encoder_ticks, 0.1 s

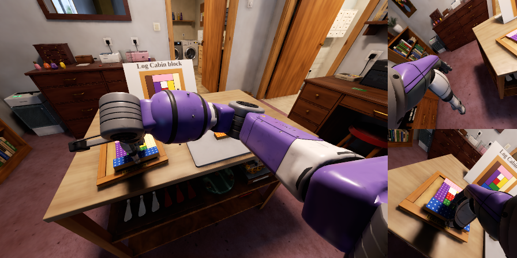R joints 110 32 -71 118 44 -103 82, 536 -62 58, 0 0 -100, 99 -16 0, 28, tips 15 23 124, 23 66 125, 7 66 125, -10 43 56. L joints 114 79 -36 116 84 -98 32, 462 353 246, 0 0 -100, -100 0 0, 96, tips 15 12 123, 21 -106 124, 4 -106 125, -12 -107 122. Torso joints 262. Base. Head -35 37. Camera 199 -50 377, 65 -46 -61, -58 -81 0
3299,2407,1245,3386,2549,870,2976,28,15,23,124,23,66,125,7,66,125,-10,43,56,3346,2945,1636,3362,3009,932,2413,96,15,12,123,21,-106,124,4,-106,125,-12,-107,122,262,0,0,2048,1644,2473

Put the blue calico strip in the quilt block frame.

3291,2407,1240,3378,2538,881,2973,13,17,52,116,21,51,120,6,52,120,-10,42,57,3346,2945,1636,3363,3009,932,2413,96,15,12,123,21,-106,124,4,-106,125,-12,-107,122,262,0,0,2048,1645,2473
